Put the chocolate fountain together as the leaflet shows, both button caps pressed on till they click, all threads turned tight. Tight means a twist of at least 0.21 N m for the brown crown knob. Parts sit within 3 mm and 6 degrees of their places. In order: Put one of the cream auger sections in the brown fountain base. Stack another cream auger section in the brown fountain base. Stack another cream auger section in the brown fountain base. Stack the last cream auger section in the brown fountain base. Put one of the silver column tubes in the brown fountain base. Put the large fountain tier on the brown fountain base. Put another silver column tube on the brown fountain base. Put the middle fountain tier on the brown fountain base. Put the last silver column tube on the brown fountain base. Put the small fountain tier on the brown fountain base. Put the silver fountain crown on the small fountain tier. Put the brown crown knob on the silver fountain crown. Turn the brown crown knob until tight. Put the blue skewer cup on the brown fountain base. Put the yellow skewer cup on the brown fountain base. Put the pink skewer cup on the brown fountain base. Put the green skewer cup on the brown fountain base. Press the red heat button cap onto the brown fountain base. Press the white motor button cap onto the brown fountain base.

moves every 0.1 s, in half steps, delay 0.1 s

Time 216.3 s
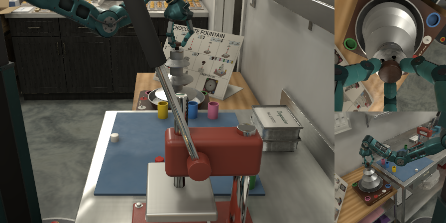C525 R509594600499600501401499514028t500477653i520512652m482511652e445566566

R500500500498610499500t500520491i478487488m520489489
R500498500498592499500m519489489
R500498500500574500500
R500498500500564500500t500518491
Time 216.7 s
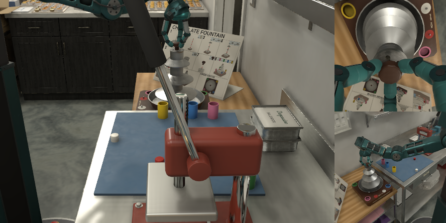C525 R509594600500600500443500582025t500479652i518510652m483510651e450549573

R498498499500552500500i479487488
R498498499500528500500
hold
hold
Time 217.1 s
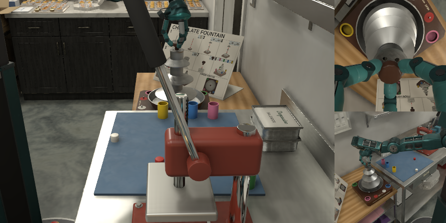C525 R509594600500600500470500595025t500479652i518510652m483510651e452539575

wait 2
Rt500510496i488492494m510493495
R497498500500498500500t500501500i499499500m501499500
Rt500499500i501500500m499500500
R498500499500494500500t500499500i501501500m499501500
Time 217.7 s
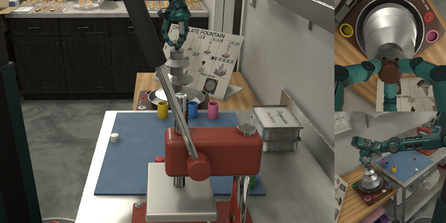C525 R509594600500600500469500595027t500477653i519511653m482510652e452539575

R500500500500470500500t500499499i502501499m499501499
R500500500500446500500t500498499m498501499
R498500499500434500500t500497500i502501500
R498500499500420500500t500498500
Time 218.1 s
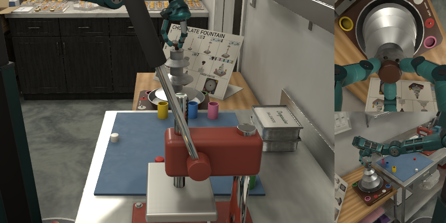C525 R509594600500600500445500584031t500475652i521512652m480512651e449551573

R500502500500402500500i502501500m498501501
R500502500500390500500
R500500497500388500500i501501500
R500498497501388498500m499501501
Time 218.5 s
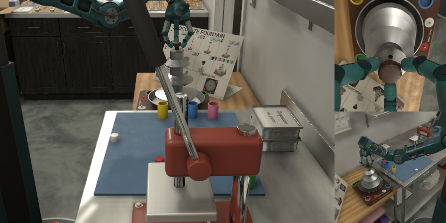C525 R509594600499600500407499538035t500474652i522513652m478513652e446563569

R501500498503388500500
R501500498500418500500
R501500498500464500500
hold
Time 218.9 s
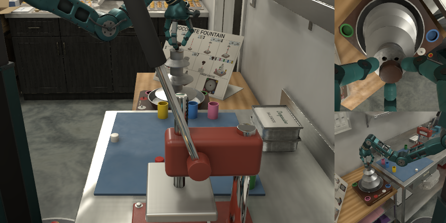C525 R509594600500600500406500466036t500474652i523513652m477513653e446570562

R499500502502500501500
hold
Rt500501500m502499500
R500500497t500505500i496498500m505497500
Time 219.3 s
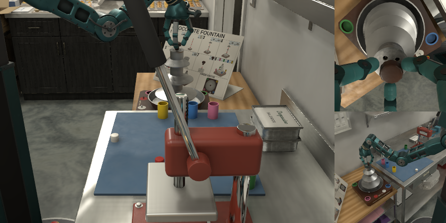C525 R509594600500600500407500463036t500474652i523513652m477513653e446570561

R500500497500502500500
Rt500505500m505497500
R500500500500504500500t500500499i496498500m503499500
R500500500500534500500t500505498i495497498m506496497
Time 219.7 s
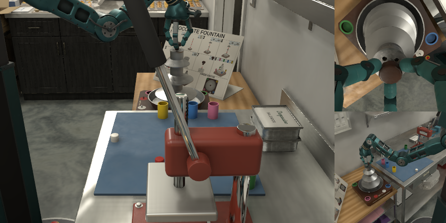C525 R509594600500600500407500463029t500478653i520512652m481511653e446570561

R500500500500576500500t500511495i487492493m514492492
R499500502498604499500t500516493i482490490m520489488
R499500502497612500500t500517493i481489490m521488488
R499498502499614502500t500517492i481489489m521488487
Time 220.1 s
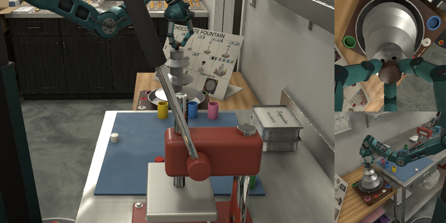C525 R509594600500600500402500518025t500478652i518511652m483510652e445565567

R500498500500614500500t500517492m521488488
R500498500498598499500
R500498500497578500500
R499498502500566500500
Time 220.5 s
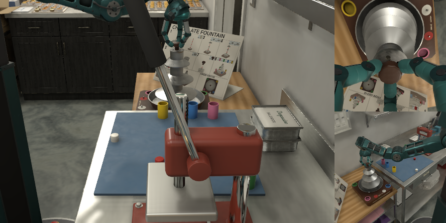C525 R509594600500600500435500576025t500479652i518510652m483510652e449554572

R500498500500558500500
R498498499500536500500
hold
hold
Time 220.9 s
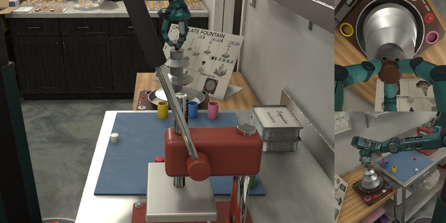C525 R509594600500600500470500595025t500479652i518510652m483510652e452539575

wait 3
R497498500
hold
hold
Rt500512495i487492493m515491492
R497498500500498500500t500504499i496497498m504497498
